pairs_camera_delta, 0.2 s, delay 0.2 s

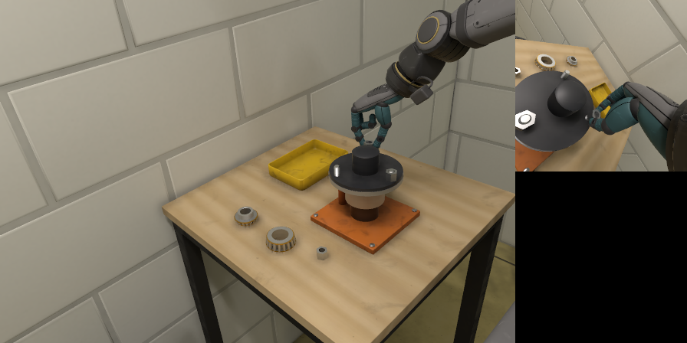R 205 -55 762, 12 85 51, -85 -18 50, 5, tips 13 27 104, 13 51 105, 6 37 53. Base. Camera 504, -12 -85 -51

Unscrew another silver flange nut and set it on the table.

position x=+0 y=-15 z=-7 rotation rx=-0.3 ry=-2.3 rz=-1.4 grip=-5 thumb thumb_x=+2 thumb_y=+14 thumb_z=-5 index index_x=+2 index_y=-15 index_z=-6 middle middle_x=+0 middle_y=+0 middle_z=+0 | base forward=+0 left=+0 turn_left=+0.0
